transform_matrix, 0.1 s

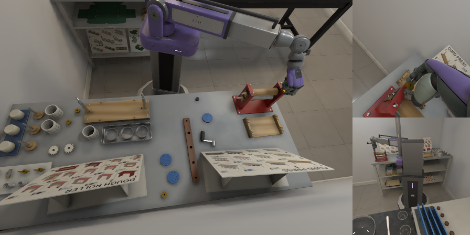R 312 704 1035, -1 0 -100, 88 48 -1, 17, tips 15 31 121, 23 62 122, 6 62 122, -8 28 65, -17 30 57. Base. Camera 903 176 1705, -44 -1 -90, -16 98 7
matrix: -0.478 0.878 -0.010 0.312 0.878 0.478 0.000 0.704 0.005 -0.009 -1.000 1.035; gripper: 0.017; thumb: 0.015 0.031 0.121; index: 0.023 0.062 0.122; middle: 0.006 0.062 0.122; ring: -0.008 0.028 0.065; little: -0.017 0.030 0.057
base: 0.000 0.000 0.000

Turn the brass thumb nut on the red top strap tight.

matrix: -0.047 0.999 0.000 0.314 0.999 0.047 0.004 0.705 0.004 0.000 -1.000 1.036; gripper: 0.001; thumb: 0.018 0.053 0.113; index: 0.022 0.053 0.120; middle: 0.006 0.052 0.118; ring: -0.008 0.029 0.063; little: -0.017 0.031 0.057
